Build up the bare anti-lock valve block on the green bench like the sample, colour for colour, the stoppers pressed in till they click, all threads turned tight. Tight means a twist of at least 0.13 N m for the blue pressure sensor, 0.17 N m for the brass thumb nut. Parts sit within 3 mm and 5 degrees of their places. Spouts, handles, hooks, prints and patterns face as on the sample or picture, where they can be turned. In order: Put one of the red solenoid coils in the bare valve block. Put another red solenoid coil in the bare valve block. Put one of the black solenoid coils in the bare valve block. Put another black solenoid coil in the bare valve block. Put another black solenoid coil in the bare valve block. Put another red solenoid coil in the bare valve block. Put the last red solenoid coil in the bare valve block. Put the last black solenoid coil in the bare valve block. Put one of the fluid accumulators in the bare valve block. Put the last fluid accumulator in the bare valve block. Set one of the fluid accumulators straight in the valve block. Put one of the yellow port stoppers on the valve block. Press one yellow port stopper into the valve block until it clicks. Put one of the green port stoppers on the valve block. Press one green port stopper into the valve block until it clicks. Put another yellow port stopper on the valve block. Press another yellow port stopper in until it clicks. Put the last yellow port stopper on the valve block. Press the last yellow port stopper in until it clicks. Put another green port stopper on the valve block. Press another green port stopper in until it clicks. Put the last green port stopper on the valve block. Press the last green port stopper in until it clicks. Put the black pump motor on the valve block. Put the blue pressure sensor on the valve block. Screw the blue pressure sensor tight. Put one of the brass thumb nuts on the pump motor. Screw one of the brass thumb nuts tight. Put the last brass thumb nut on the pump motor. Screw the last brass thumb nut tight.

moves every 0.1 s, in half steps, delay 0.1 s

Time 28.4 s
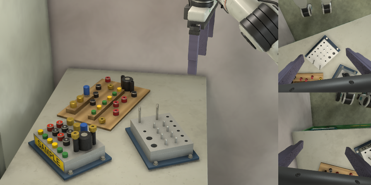C528 R564665652500600500469500405128e637612663 L544642555500600500469500405128e569588486

hold
B501500503
B502500512
B504500524
R497500499 B507500536
R497500497 B509500547
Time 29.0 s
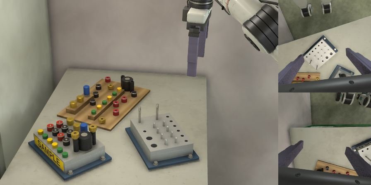C528 R555665646500600500475500403128e627612662 L541642549500600500475500403128e571588481

B510501556
L499500496 B511501564
L501500496 B513501570
B514501574
R498500500 B514501576
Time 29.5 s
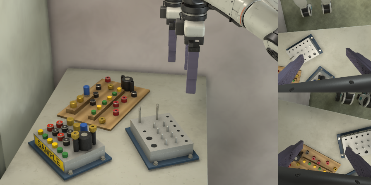C528 R524665620500600500500500400128e590612653 L535642522500600500500500400128e580588463

B513501577
B513501576
B513501572
B512501566
B511500558
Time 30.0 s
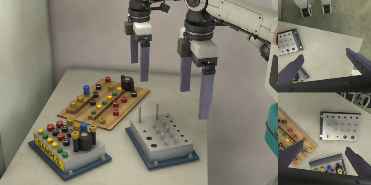C528 R498665582500600500528500404128e553611632 L536642491500600500528500404128e596588447

B509500550
B507500540
R501500502 L499500502 B505500529
B503500517
R501500504 L499500504
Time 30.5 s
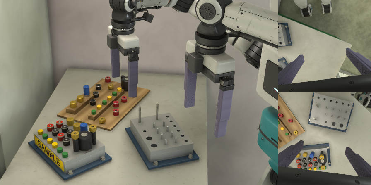C528 R490665562500600500541500409128e537612619 L540642477500600500541500409128e605588441

hold
hold
hold
hold
E496499
E477494
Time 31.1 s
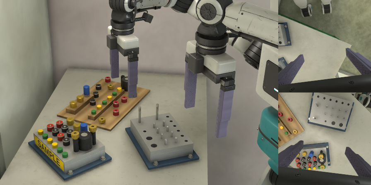C528 R490665562500600500541500409128e537612620 L540642477500600500541500409128e605588441

E446486
E412477
E386471
E375468
E380469
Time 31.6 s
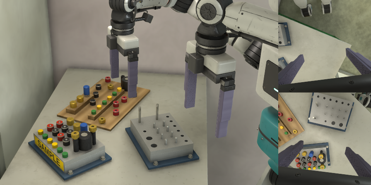C528 R490665562500600500541500409128e537612620 L540642477500600500541500409128e605588441

E402474
E436483
hold
hold
hold
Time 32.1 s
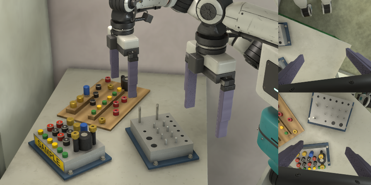C528 R490665562500600500541500409128e537612619 L540642477500600500541500409128e605588441

hold
hold
hold
R509506518500506500500
R521514539500512500500
R532520560500518500500
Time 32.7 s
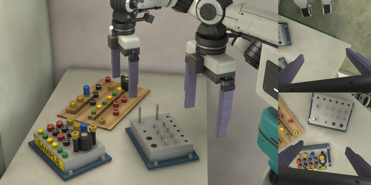C528 R492666566500600500536500407128e539613624 L540642477500600500541500409128e605588441

R540524574500522500500
R542526579500522500500
R542526575499522498500
R535522561501518497500
R525516546502514499500
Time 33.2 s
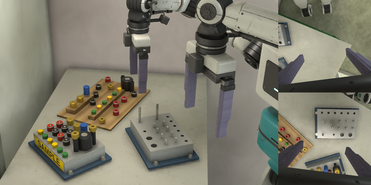C528 R503673586500600499517500402128e549625642 L540642477500600500541500409128e605588441

R512508523
R504502507
hold
hold
R493498517499508498500
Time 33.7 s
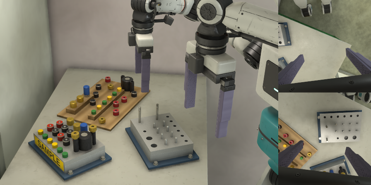C528 R505674589500600500514500401128e551628644 L540642477500600500541500409128e605588441

R483498536499518498500
R475496554500524500500
R470496563503530501500e513506511
R469494569500534500500
R466494573500534500500
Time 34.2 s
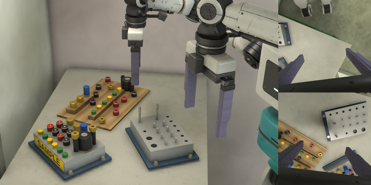C528 R498673603500600500490500400128e554630647 L540642477500600500541500409128e605588441

R467496574502532499500
R466496573503532501500
R466494573501534502500
R466494573501534502500
R468496572503534501500
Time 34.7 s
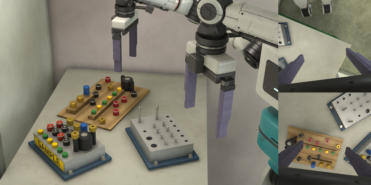C528 R489671623500600499459499409128e554632647 L540642477500600500541500409128e605588441

R468496572503534501500
R466494573502534499500e488482486
R465494571500534500500e486474482
R466494568501532502500
R469494564503530501500
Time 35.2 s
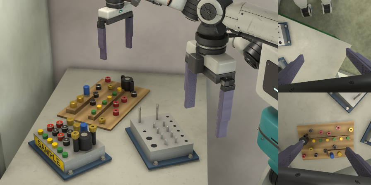C528 R480670643501600499433500426128e551627643 L540642477500600500541500409128e605588441

R475496554503524501500
R480498538503518501500
R488498520
R495498507501502502500
R498500501
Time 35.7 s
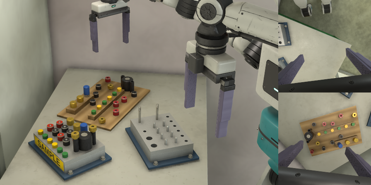C528 R476669652501600500423500436128e546624638 L540642477500600500541500409128e605588441

hold
R498500496
R492504484
R483508468
R474514452502498499500
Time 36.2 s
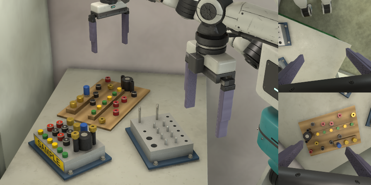C528 R474670648500600500423500436128e545624637 L540642477500600500541500409128e605588441

R470518439
R465518435500498500500
R466516437499498503500
R473514449499498503500
R480510463
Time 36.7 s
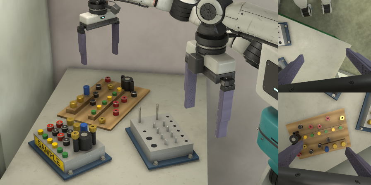C528 R465675632500600501424500435128e539623630 L540642477500600500541500409128e605588441

R490506481
hold
R500500500
hold
R502502499500498500460
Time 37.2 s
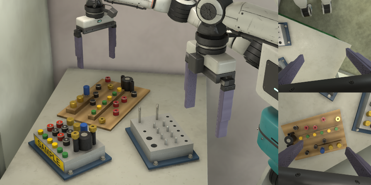C528 R464675630500600500424500435128e538624629 L540642477500600500541500409128e605588441

R507512496500498500460
R513526491500500500460
R523542483
R530556479499500498460
R536570474499500498460e532524539
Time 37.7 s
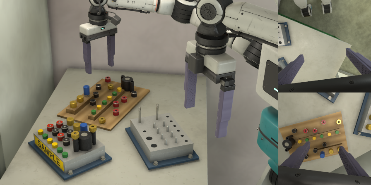C528 R469684626500600501425500434071e542628636 L540642477500600500541500409128e605588441

R540580469500500500461
R544582467
R543582470497500499500
R534576475
R525564482
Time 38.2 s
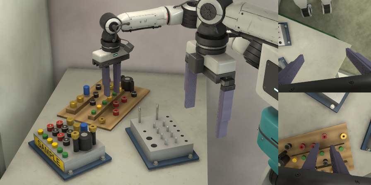C528 R479706618500600500425500434032e550636645 L540642477500600500541500409128e605588441

R515550490
R507536496
R502518499
R500506500
hold
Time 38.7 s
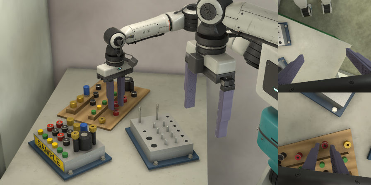C528 R481715617500600500425500434032e550638645 L540642477500600500541500409128e605588441

hold
R499506498
R499514498
R501520497
R500520500
R500518500
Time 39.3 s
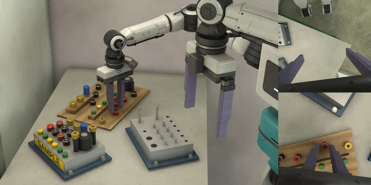C528 R481718617500600500425500434032e550638645 L540642477500600500541500409128e605588441

R500518500
R500512500
hold
hold
R500500500500502500479
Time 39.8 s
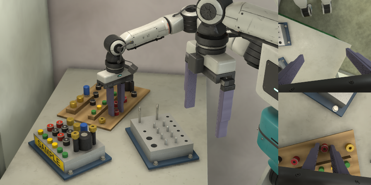C528 R481721617500600500425500434032e550639645 L540642477500600500541500409128e605588441

hold
hold
hold
hold
hold
